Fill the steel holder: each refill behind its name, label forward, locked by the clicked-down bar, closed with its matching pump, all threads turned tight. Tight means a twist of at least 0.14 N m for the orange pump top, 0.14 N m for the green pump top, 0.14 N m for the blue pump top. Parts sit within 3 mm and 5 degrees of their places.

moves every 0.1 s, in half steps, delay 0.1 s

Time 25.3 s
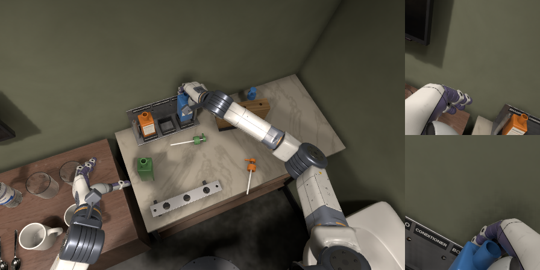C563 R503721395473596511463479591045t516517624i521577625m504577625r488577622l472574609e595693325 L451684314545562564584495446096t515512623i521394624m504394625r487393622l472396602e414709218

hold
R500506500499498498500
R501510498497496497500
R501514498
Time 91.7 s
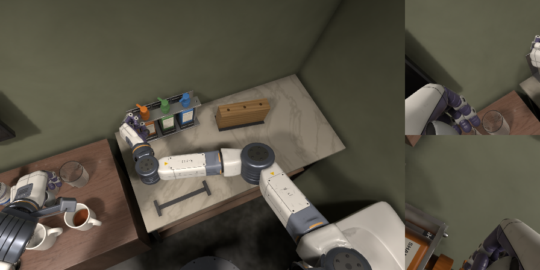C563 R464712372527522594404499528000t523547582i517552626m506544575r490539571l478539563e555688322 L423676298508599511537507408024t515473624i521434626m504434625r487433621l472431610e396657198

R499498502494502507500t498498498i501496499
R499494504489506516500
R496490507481512528500e492498498
R495488509474518538500i500499500
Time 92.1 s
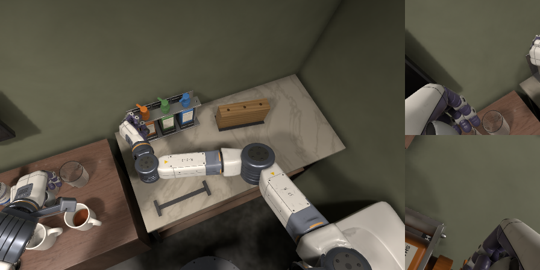C563 R463712373528532591406491532000t522545580i518548625m506543574r490540566l478539560e555688322 L423676298508599511537507408024t515473624i521434626m504434625r487433621l472431610e396657198

R495484511468522545500
R497486512465522548500
R498482514464522552500
R497484516464524552500
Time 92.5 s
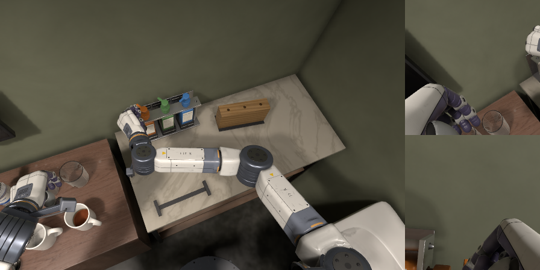C563 R463710374527557578416474548000t521544580i517547624m506543574r490540566l478539560e553689321 L423676298508599511537507408024t515473624i521434626m504434625r487433621l472431610e396657198

R498484514464524552500
R498486514464524552500e499504498
R502486515464524552500
R501486517466522551500
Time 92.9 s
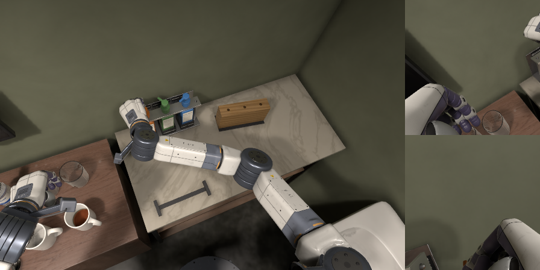C563 R462708376512582557438462569000t521544580i517547624m506543574r490540566l478539560e552691319 L423676298508599511537507408024t515473624i521434626m504434625r487433621l472431610e396657198

R502490515466522551500
R500496513468520545500
R500512508478514531500
R499526504489508516500
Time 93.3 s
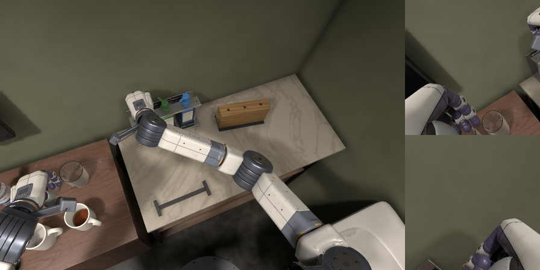C563 R461707379490593536462463585000t521544580i517547624m506543574r490540566l478539560e553693318 L423676298508599511537507408024t515473624i521434626m504434625r487433621l472431610e396657198

R499528502496504507500
R500518506
R501510519
R506502531
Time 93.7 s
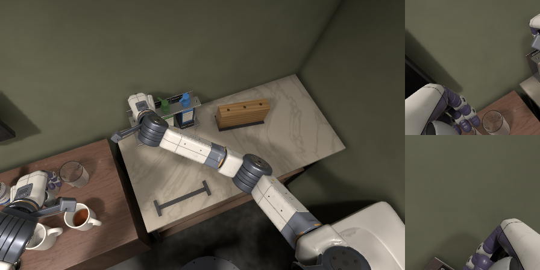C563 R461711380487593533466464587000t521544580i517547624m506543574r490540566l478539560e553696317 L423676298508599511537507408024t515473624i521434626m504434625r487433621l472431610e396657198

R518500539
R535500535
R551502524e545506515
R554502499
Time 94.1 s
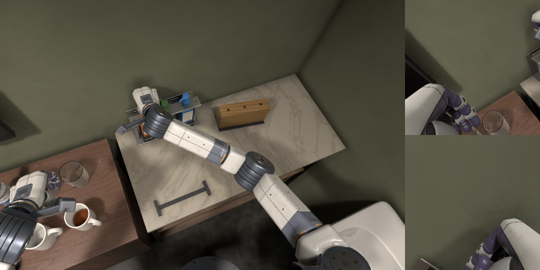C563 R465712386487593533466464587000t521544580i518546624m506543574r490540566l478539560e555695318 L423676298508599511537507408024t515473624i521434626m504434625r487433621l472431610e396657198

R549502477i499503501
R531502457
R508502446
R484500447
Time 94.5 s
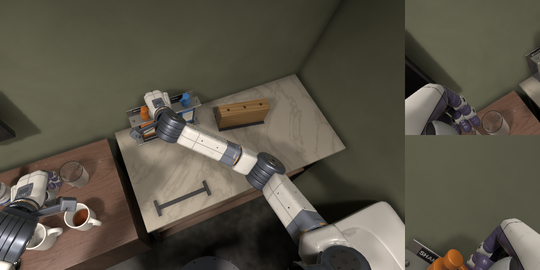C563 R473712381486593534466464587000t521544580i517550625m506543574r490540566l478539560e564699319 L423676299508599511537507408024t515473624i521434626m504434625r487433621l472431610e396657198

R461502461i500497499
R449500481
R444500504i500496499
R453500526i500498499
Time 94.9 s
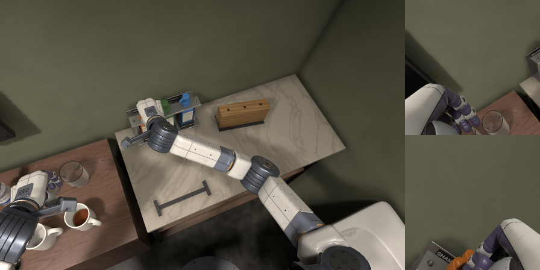C563 R466712375487593534466464587000t521544580i517548624m506543574r490540566l478539560e560701317 L423676298508599511537507408024t515473624i521434626m504434625r487433621l472431610e396657198

R470502545
R495500553
R522500552i500501500e513484514
R541500539i500502501e535496517
